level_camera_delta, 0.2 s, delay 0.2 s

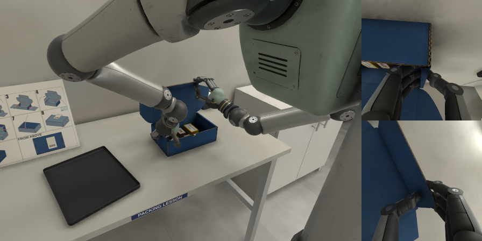R 80 323 928, -68 -38 62, 45 -89 -4, 6, tips 0 -10 141, 23 13 145, 0 14 145, -23 14 145. L -71 513 794, -26 79 56, -88 3 -47, 4, tips 0 15 144, 23 -6 147, 0 -7 146, -23 -7 146. Base. Camera 577, 1 48 88, 100 -2 0

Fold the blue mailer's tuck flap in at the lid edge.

R504516486509490464494t500514494i500486495m500488496r500490497 L501500500500500500496t500478489i500513494m500511495r500511495 B500500500
